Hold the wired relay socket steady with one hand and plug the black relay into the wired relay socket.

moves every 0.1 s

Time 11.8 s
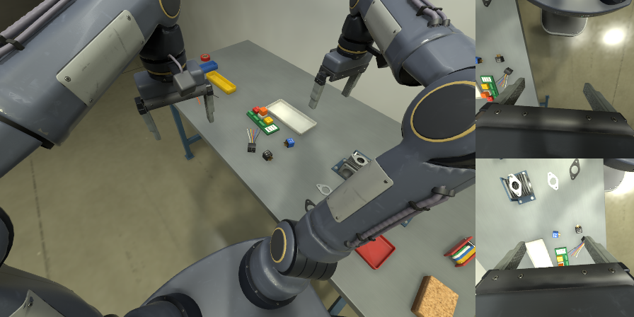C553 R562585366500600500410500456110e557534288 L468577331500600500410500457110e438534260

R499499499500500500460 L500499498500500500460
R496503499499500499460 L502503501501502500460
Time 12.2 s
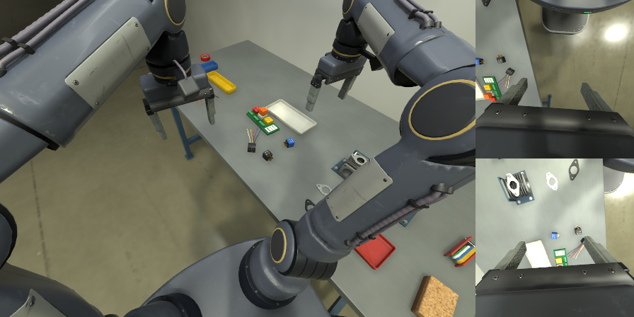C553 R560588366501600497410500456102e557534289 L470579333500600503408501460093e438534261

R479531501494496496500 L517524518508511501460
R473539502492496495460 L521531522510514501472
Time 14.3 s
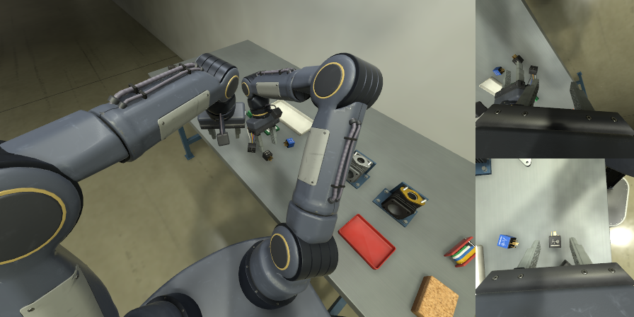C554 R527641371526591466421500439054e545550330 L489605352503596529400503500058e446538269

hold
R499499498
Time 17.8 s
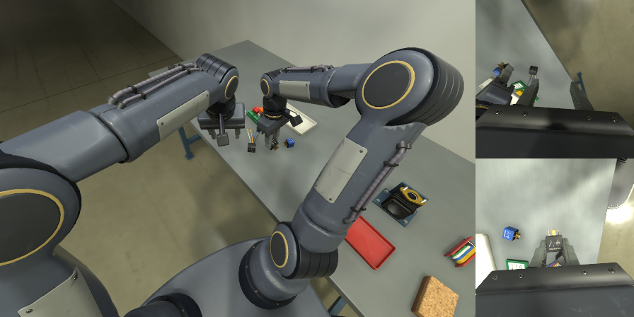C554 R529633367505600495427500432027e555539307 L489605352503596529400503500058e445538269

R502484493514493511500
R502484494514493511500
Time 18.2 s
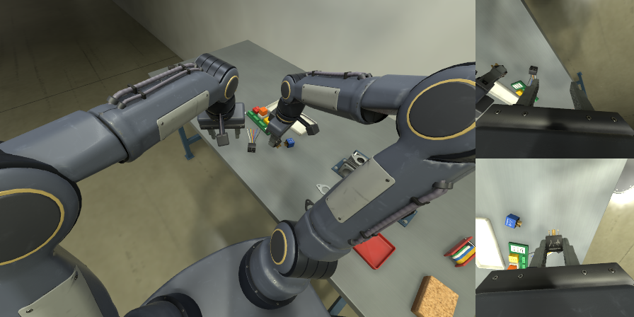C553 R530626365488598516434504425027e557534288 L489605352503596529400503500058e445538269

R502483492513493511500
R502483493514493512500
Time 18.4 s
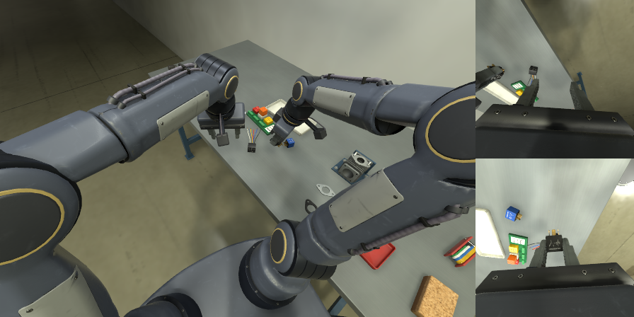C553 R530623364480595524437506422027e557533280 L489605352503596529400503500058e445538269

R502482493514493512500
R502482492514493511500
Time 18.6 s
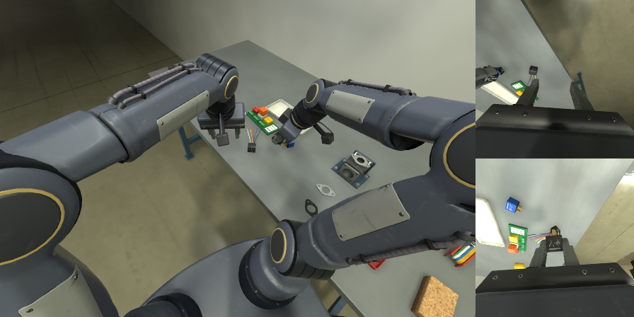C553 R531619363470589533441509420027e557533273 L489605352503596529400503500058e445538269

R502482492514493511500 L500500500
R502482492514493511500 L504504504501501500500
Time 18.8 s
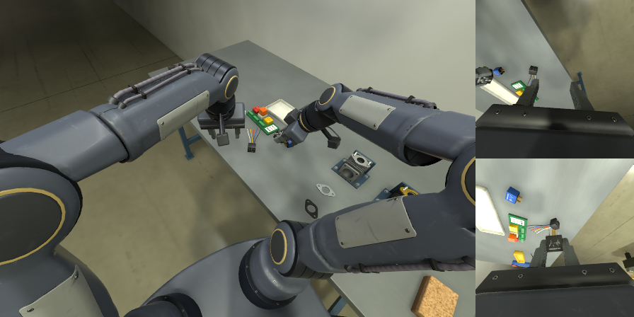C553 R531615361461583541444513418027e557534266 L489606353503596529400503500058e446538270

R502482492514493511500e503504478 L509510510502503500500
R501482491513493511500 L515519519503504500500
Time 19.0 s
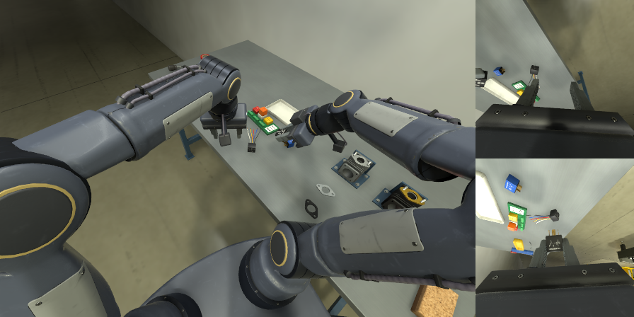C553 R532612360452574547447517417027e558535261 L491608355503595530400503502058e447539272

R502481491514493511500 L521526527504505500500
R502481491514493511500 L524530531505507500500
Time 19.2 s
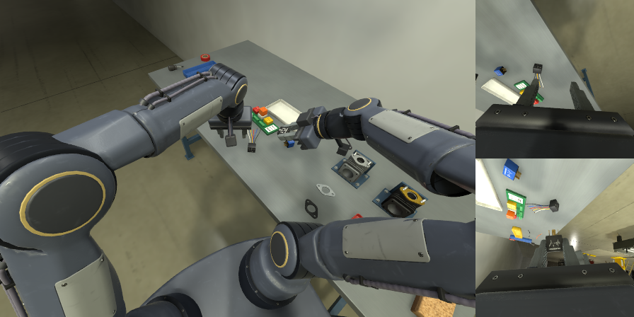C553 R532608358444565551449522417027e559536257 L495614361504595532400503506058e451543277

R502481491514493511500 L526532532505507500500
R502481491514492511500 L526533533505507500500
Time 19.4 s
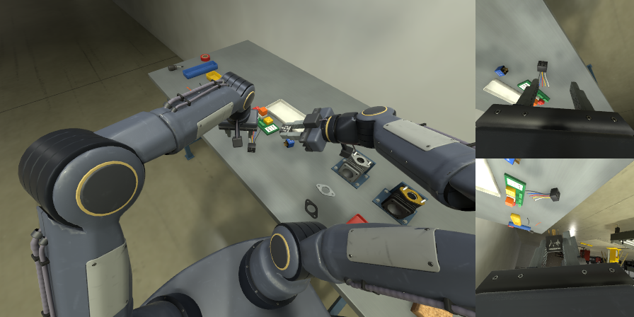C553 R533604356436554555451527417027e562538254 L501621368506593535401502511058e455548284

R502480490513493511500 L525533531506507500500
R502480490513493511500 L521533527505506500500
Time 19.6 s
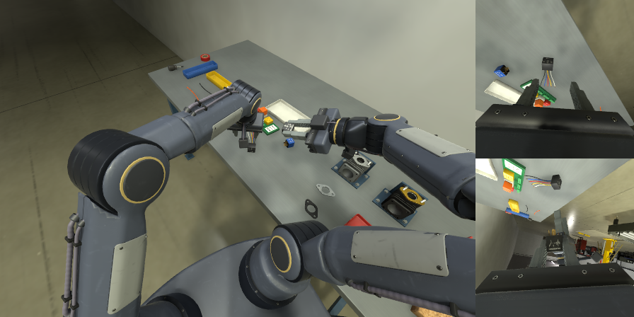C553 R533600354429543556453531417027e564539252 L506628375508592538401501517058e460555289

R502482490513494510500 L517531521504505500500
R502485492511495508500 L512525514503503500500
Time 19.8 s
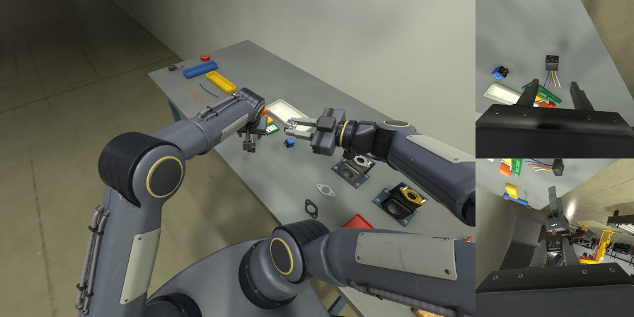C553 R534596352424532556455536418027e567541251 L510635380509591540402501520058e463560293

R501489494508496506500 L507518507502502500500
R500494496 L502507502
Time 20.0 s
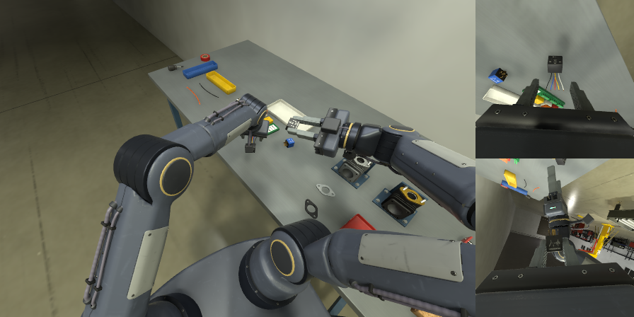C553 R534593351421525556456539419027e569542250 L512640382509591541402500522058e465564295

R499497497501499501500
hold
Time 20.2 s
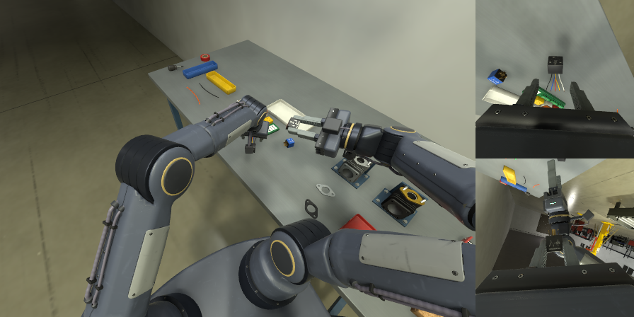C553 R534593351420523555456539419027e569543250 L512640382510591541402500522058e465564295

L500499499
hold
hold
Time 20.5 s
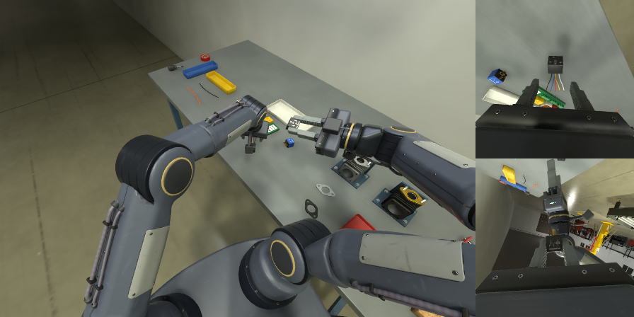C553 R534593351420523555456539419027e569543250 L512640382510591541402500522058e465564295

L500505498500499500500
L500511498500497500500
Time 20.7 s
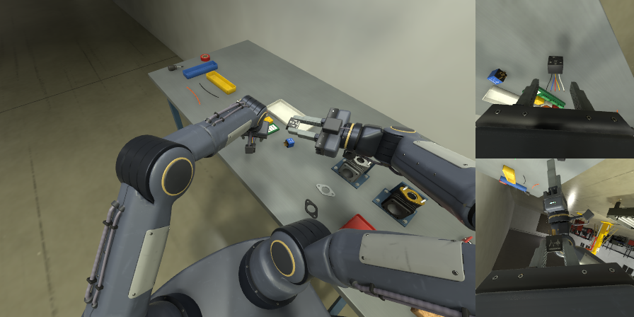C553 R534593351420523555456539419027e569543250 L512641382509591541402500521058e465564296

L500518499500496500500
R500499499 L499521499500495500500
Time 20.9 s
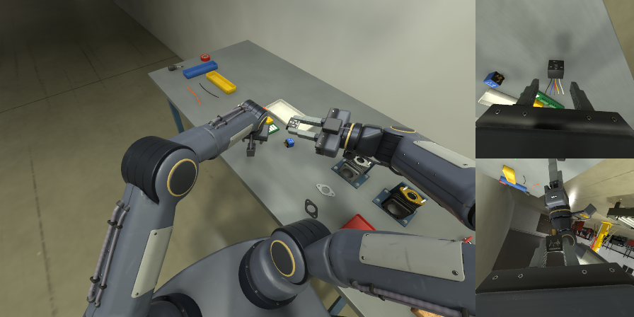C553 R534593351420523555456539419027e569542250 L513645382508591541402500518058e466565296

L499521499
L500519499501498500500
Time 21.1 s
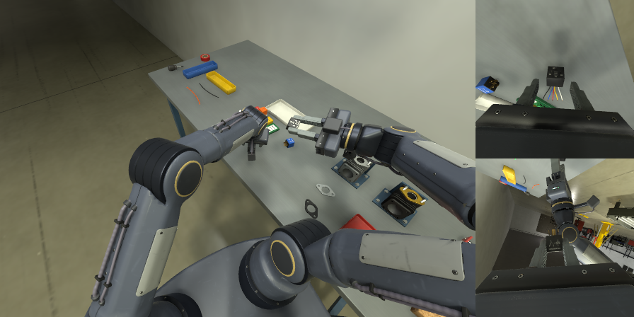C553 R534593351420524555456539419027e569542250 L512650382507591541401500516058e468567297

L499513499
L499508498
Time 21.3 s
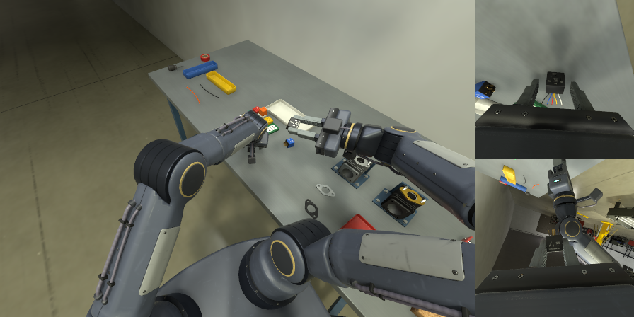C553 R534593351420524555456539419027e569542250 L512653382506590542401500515058e469569297

L500503499
hold
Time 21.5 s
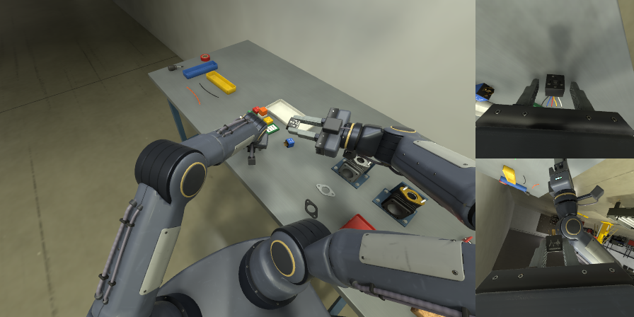C553 R534593351420524555456539419027e569542250 L512654382506590542401500515058e469569297

hold
L499498499500500500460
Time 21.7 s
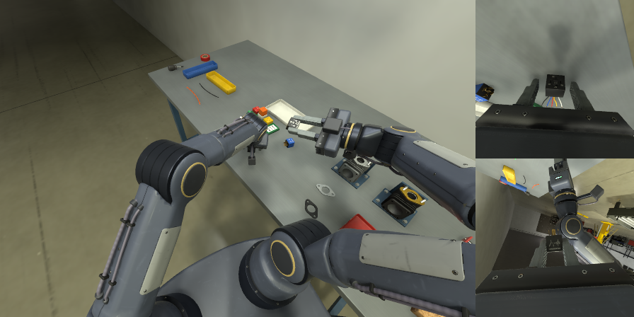C553 R534593351420523555456539419027e569542250 L512654382506590542401500515058e469569297

L499498499500500500460
L500499499500500500460
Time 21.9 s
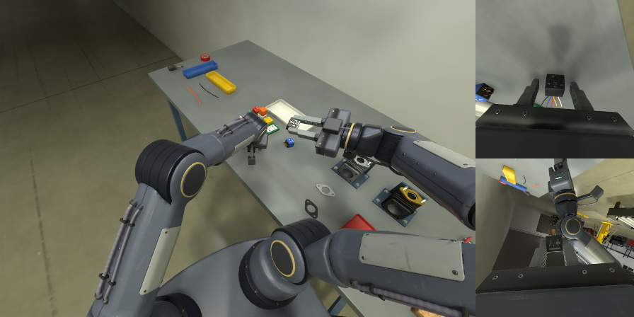C553 R534593351420523555456539419027e569542250 L512654382506591542401500515050e469569297

hold
L500499499500500500460
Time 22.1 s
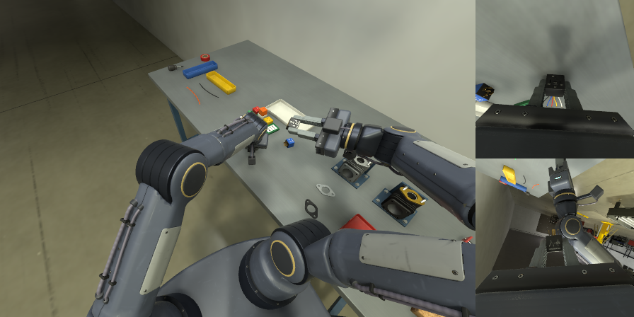C553 R534593351420523555456539419027e569542250 L512654382506591542401500515032e469569297

L499499499500500500468
hold
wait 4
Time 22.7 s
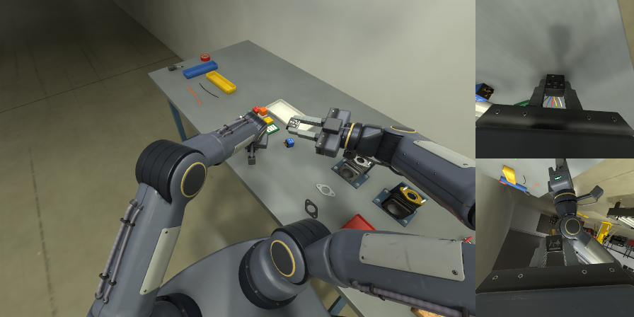C553 R534593351420523555456539419027e569542250 L512654382506591542401500515032e469569298

L500492499
L500483498
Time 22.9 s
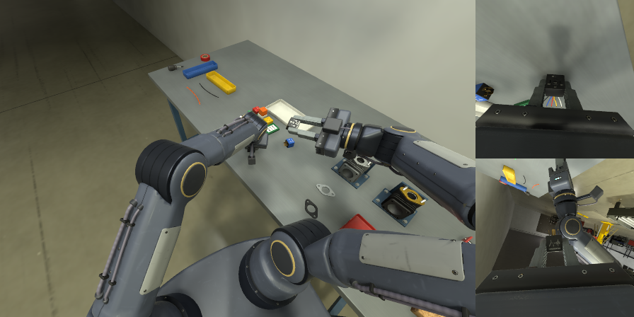C553 R534593351420524555456539419027e569542250 L512653382506591542401500515032e469569297

L500474498499499499500
L501469497498498498500
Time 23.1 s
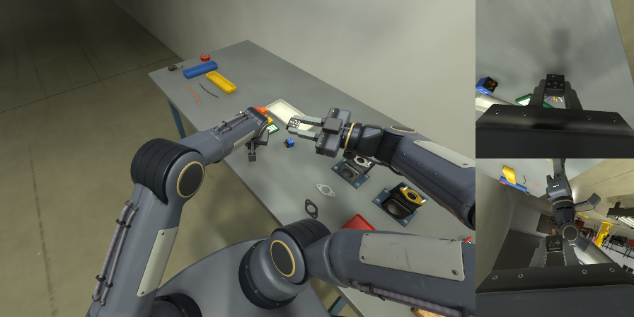C553 R534593351420523555456539419027e569542250 L512648382506591541401501514032e468567296

L502471495495497495500
L504477493492495493500
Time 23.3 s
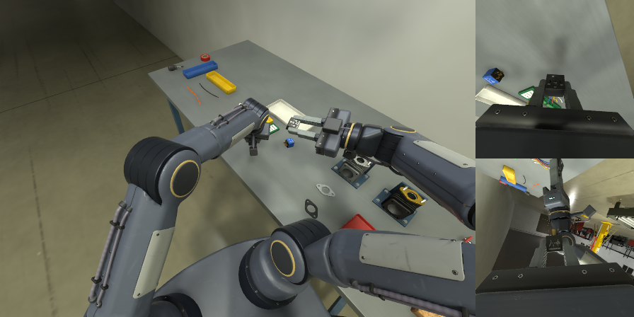C553 R534593351420523555456539419027e569542250 L513642381508592538401504512032e466565296

L505483492490493491500
L507488490488492490500
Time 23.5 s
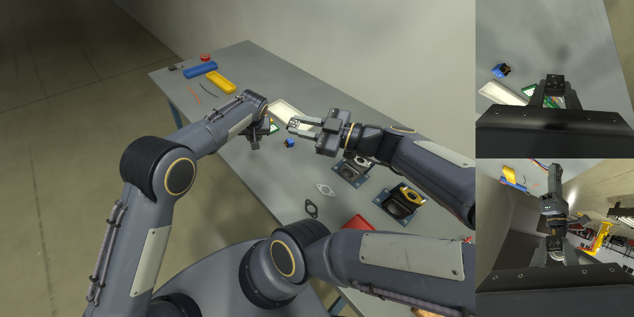C553 R534593351420523555456539419027e569542250 L514639380511593534401509508032e465565297

L507489490487492489500
L507490490487492489500
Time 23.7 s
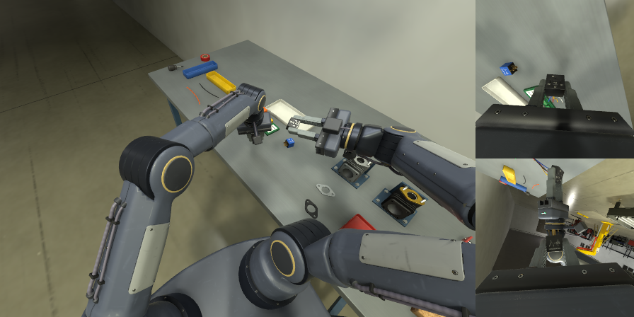C553 R534593351420523555456539419027e569542250 L516636377518595524402519498032e463567298

L507489490487492488500
L507488490487491488500
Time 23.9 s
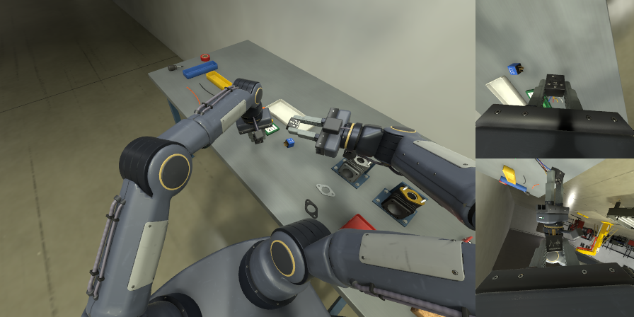C553 R534593351420524555456539419027e569542250 L517634375525596515404527490032e462569300

L508487489487491488500
L509486488487491489500
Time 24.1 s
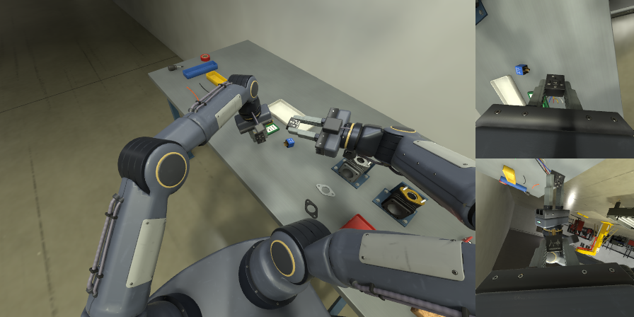C553 R534593351420524555456539419027e569542250 L519631373533594508408534480032e460570301

L510485488488492489500
L510483487488492489500
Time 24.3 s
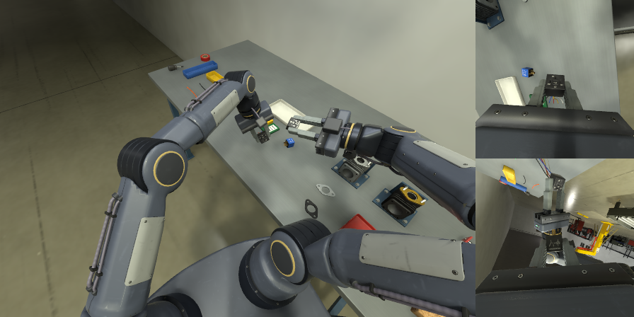C553 R534593351420523555456539419027e569542250 L522628371540592502412538471032e459571302

L510481487487492488500
L511480487487492488500
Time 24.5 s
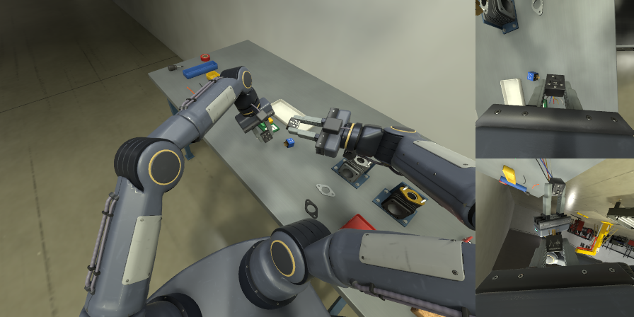C553 R534593351420523555456539419027e569542250 L524624368548588496418543462032e457571303

L511480486487491489500
L511479486487491489500
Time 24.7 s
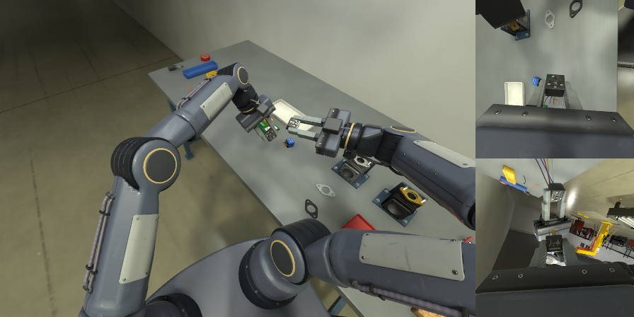C553 R535593351420524555456539419027e569542250 L526620366555583490424545452032e455571303

L512480486487492489500
L512481487488492488500
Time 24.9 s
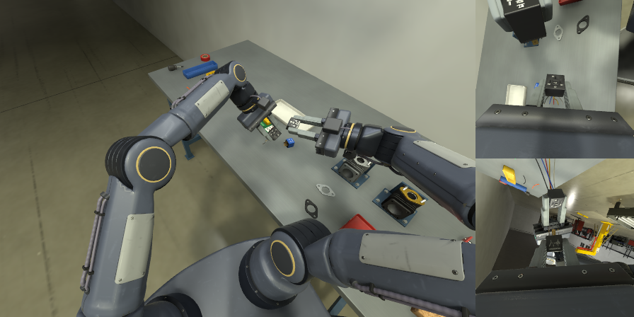C553 R535593351420523555456539419027e569542250 L529616363562577486431545443032e453570303

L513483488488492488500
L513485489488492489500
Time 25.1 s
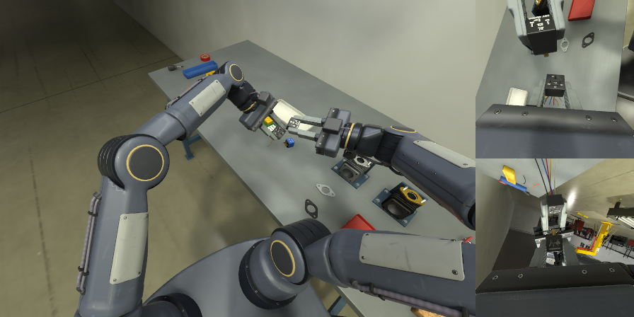C553 R535593351420523555456539419027e569542250 L532612360570570483439545435032e451569303

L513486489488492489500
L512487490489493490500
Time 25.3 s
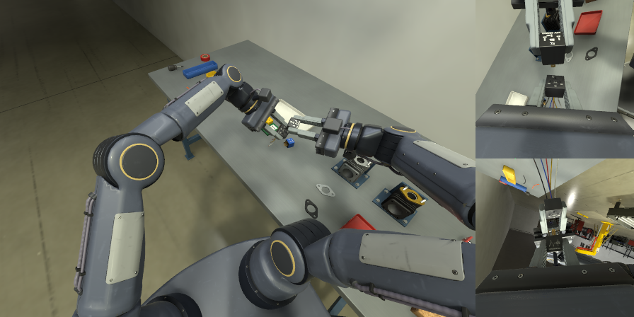C553 R535593351420523555456539419027e569542250 L535609358576562482447543427032e448568302

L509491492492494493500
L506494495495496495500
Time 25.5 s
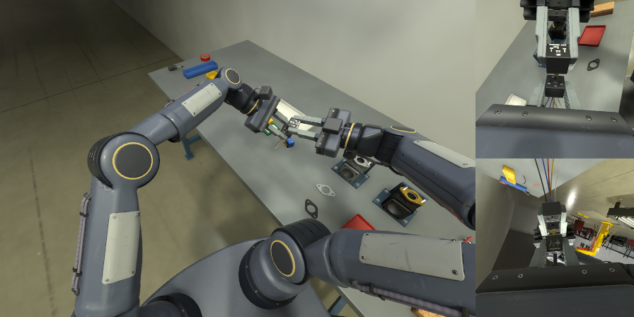C553 R535593351420524555456539419027e569542250 L537607357580557481453541422032e447568302

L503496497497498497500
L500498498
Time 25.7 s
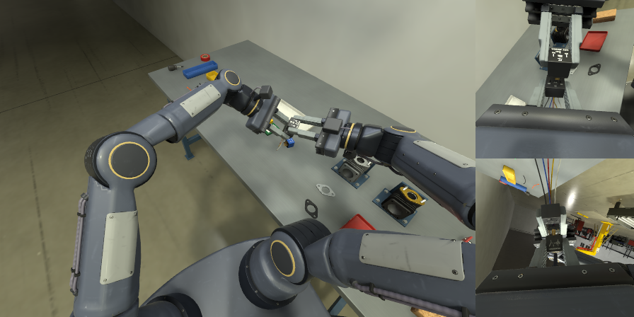C553 R535593351420523555456539419027e569542250 L538606356582554481455540420032e446568302

hold
hold
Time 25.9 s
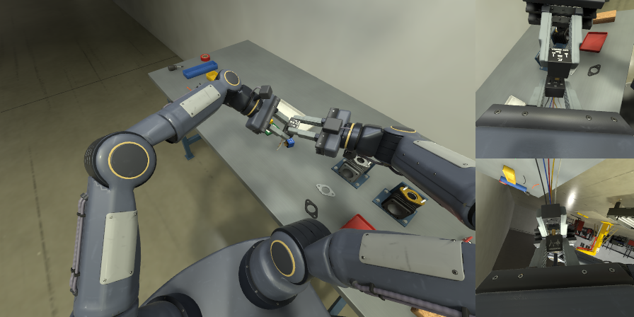C553 R535593351420524555456539419027e569542250 L538606356582554481455540420032e446568302

R501500499502498503500
R502501499503497506500
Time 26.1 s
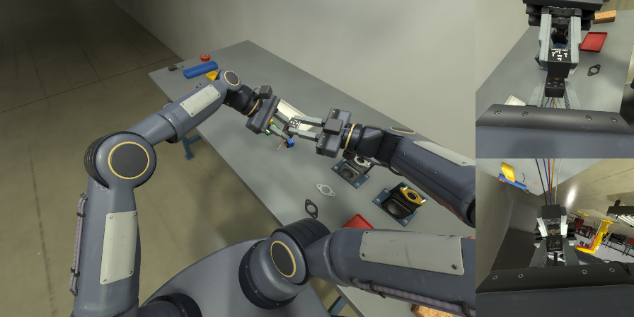C553 R535593351418520554456539419027e570542252 L538606356582554481455540420032e446568303

R503502500504497508500e505497521
R503503500504497507500
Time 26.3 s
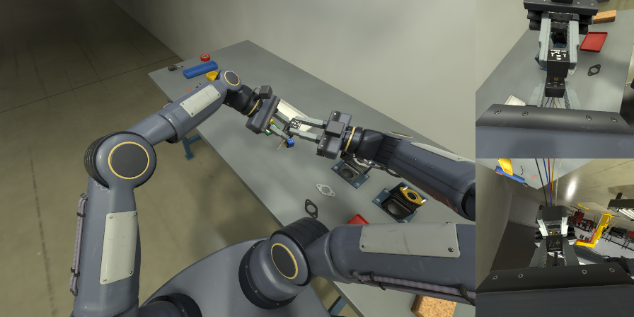C553 R536594351416514553456539419027e571542256 L538606356582554481455540420032e446568302

R502503500503498505500
R500503500
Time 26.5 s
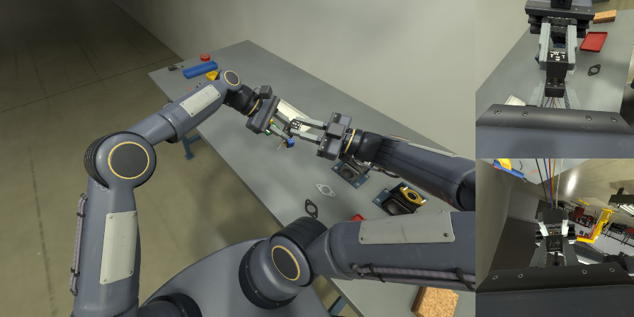C553 R536595352415510552455539419027e572541260 L538606356582554481455540420032e446568302

hold
hold
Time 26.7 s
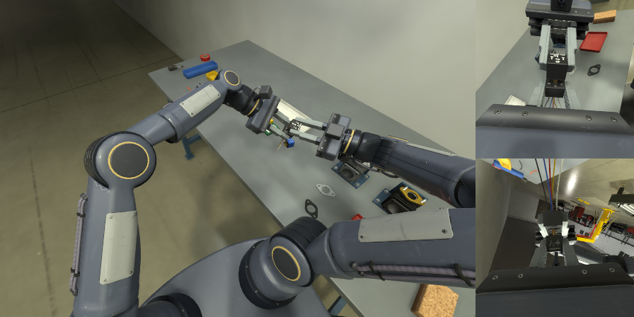C553 R536595352415510552455539419027e572541261 L538606356582554481455540420032e446568302

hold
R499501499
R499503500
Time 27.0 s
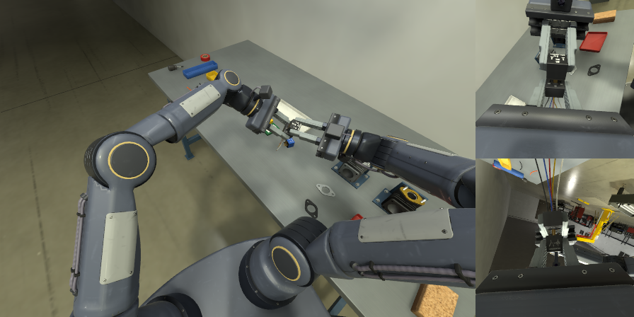C553 R536595352415510552455539419027e572541261 L538606356582554481455540420032e446568302

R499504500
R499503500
